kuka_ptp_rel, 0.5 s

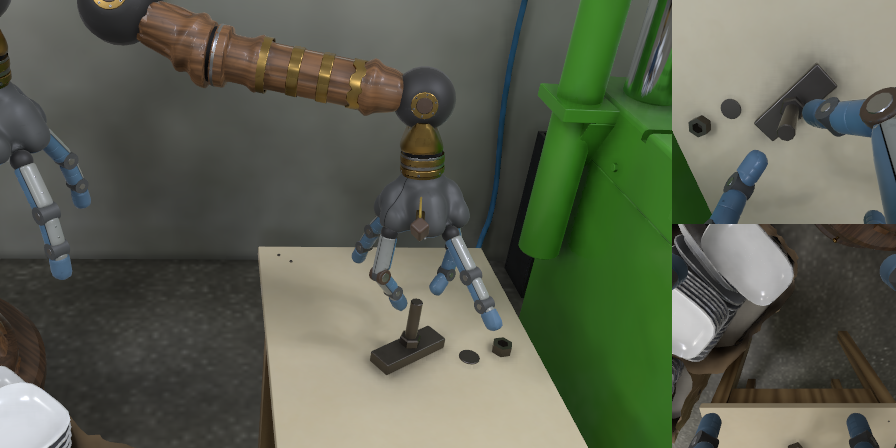R joints 31 47 -92 115 49 -106 -12, 496 16 255, 0 0 -100, 0 100 0, 195, tips 0 -110 179, 109 0 179, 0 109 179, -109 0 179. L joints -2 45 45 49 -23 -78 43, 834 439 118, 17 -4 -98, -26 -97 0, 51, tips 0 35 178, 139 0 163, 0 -35 178, -134 0 167. Torso joints 332. Camera 1244 -397 759, -48 71 -51, 79 60 9

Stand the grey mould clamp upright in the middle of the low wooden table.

R: PTP_REL {A1 -0.04, A2 0.02, A3 0.06, A4 -0.04, A5 0.05, A6 -0.02, A7 -0.01}
L: PTP_REL {A1 -6.90, A2 -3.89, A3 2.43, A4 18.46, A5 1.12, A6 -12.35, A7 -2.47}
L: GRIP(53.5)
L: SET_thumb({thumb_x 0.0, thumb_y 1.0, thumb_z 0.0})
L: SET_index({index_x 2.9, index_y 0.0, index_z -3.0})
L: SET_ring({ring_x -4.2, ring_y 0.0, ring_z -3.5})
